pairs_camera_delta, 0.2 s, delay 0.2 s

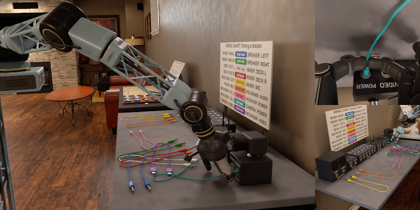R 231 239 986, 43 84 34, -19 -29 94, 0, tips 0 -11 156, 30 97 175, 0 8 158, -30 95 176. Camera 469, -3 -98 -20

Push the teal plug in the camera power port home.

position x=+0 y=-3 z=+2 rotation rx=-0.1 ry=-0.2 rz=+0.2 grip=+26 thumb thumb_x=+0 thumb_y=-18 thumb_z=+3 index index_x=+0 index_y=+24 index_z=-15 middle middle_x=+0 middle_y=+17 middle_z=+2 ring ring_x=+0 ring_y=+24 ring_z=-15
